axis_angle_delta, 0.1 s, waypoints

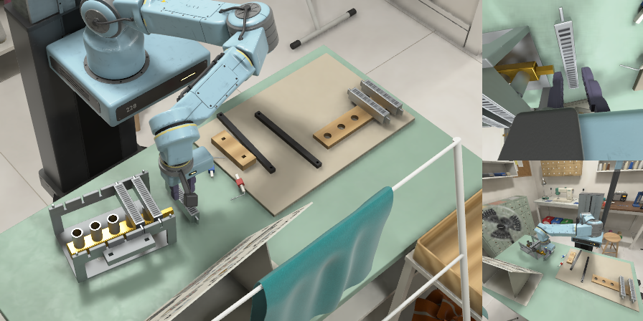R 552 -185 58, 0 0 -100, 13 99 0, 27. Camera 1408 -803 1369, -48 45 -75, 66 75 3

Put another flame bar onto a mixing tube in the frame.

position: -0.3 0.1 -1.0; rotation: -0.41 0.76 0.51 0.1
